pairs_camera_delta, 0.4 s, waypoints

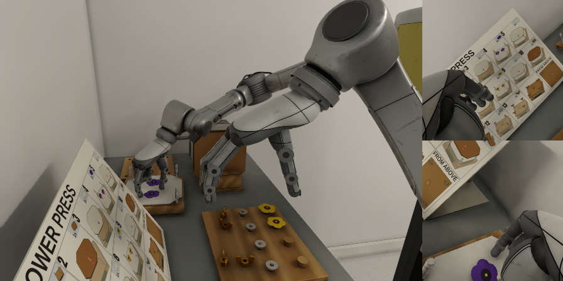R -174 143 795, -2 94 33, -78 19 -59, 34, tips 13 16 134, 16 85 136, 7 47 78, -11 43 70. L 61 68 401, -1 94 33, 100 0 5, 104, tips 9 10 133, 25 -112 135, 6 -113 135, -11 -113 131. Base. Camera 454, 2 -94 -33

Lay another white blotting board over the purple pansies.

R: position x=+0 y=-10 z=-4 rotation rx=-0.2 ry=-0.8 rz=-0.2 grip=+1 thumb thumb_x=-1 thumb_y=-1 thumb_z=+0 index index_x=+0 index_y=+0 index_z=+0 middle middle_x=+0 middle_y=+0 middle_z=+1 ring ring_x=+0 ring_y=+0 ring_z=+1 | L: position x=+0 y=+0 z=+0 | base forward=+0 left=+0 turn_left=+0.0
